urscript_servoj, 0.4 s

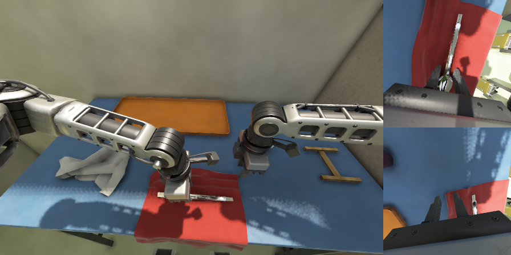R joints 82 45 -98 121 78 -81 -12, 353 -145 55, -1 0 -100, -100 2 1, 30. L joints 82 27 -104 126 -108 70 11, 284 21 42, 0 -19 -98, -100 1 0, 30. Torso joints 391. Base. Camera 121 3 467, 70 3 -71, 4 -100 0
servoj([1.4286, 0.7835, -1.7065, 2.1062, 1.3686, -1.4190, -0.2103]) # right
rq_move(186) # right
servoj([1.4320, 0.4739, -1.8164, 2.1974, -1.8886, 1.2132, 0.1871]) # left
rq_move(185) # left
set_torso([0.391])
set_base([0.000, 0.000, 0.0000])

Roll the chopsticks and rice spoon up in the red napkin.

servoj([1.3941, 0.7230, -1.7215, 2.0555, 1.3481, -1.4004, -0.1946]) # right
servoj([1.5448, 0.6384, -1.8444, 2.1245, -1.7241, 1.2785, -0.0784]) # left
set_torso([0.390])
set_base([0.000, 0.000, 0.0001])
